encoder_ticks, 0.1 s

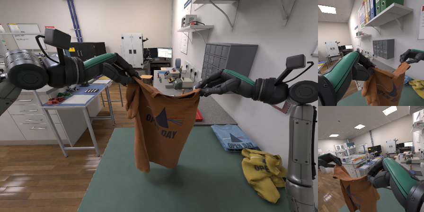R joints 34 15 11 117 71 -80 26, 484 -133 1306, 11 88 -46, 89 13 44, 0, tips 16 44 122, 20 59 126, 4 55 124, -12 51 122, -28 53 110. L joints 54 51 -25 125 67 -54 51, 473 73 1339, 28 -71 -65, -84 15 -53, 0, tips 15 -49 121, 21 -59 127, 4 -54 125, -13 -48 122, -27 -50 109. Torso joints 363. Base. Head 0 26. Camera 104 0 1450, 89 0 -46, 0 -100 0
2437,2216,2169,3375,2857,1138,2343,0,16,44,122,20,59,126,4,55,124,-12,51,122,-28,53,110,2661,2626,1767,3469,2808,1429,2629,0,15,-49,121,21,-59,127,4,-54,125,-13,-48,122,-27,-50,109,363,0,0,2048,2048,2345

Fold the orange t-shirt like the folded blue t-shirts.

2438,2216,2169,3374,2857,1138,2343,0,19,66,111,20,41,118,5,48,121,-12,51,122,-28,53,110,2661,2626,1767,3469,2808,1429,2629,0,19,-68,110,20,-35,118,5,-46,121,-13,-48,122,-27,-51,109,363,0,0,2048,2047,2347
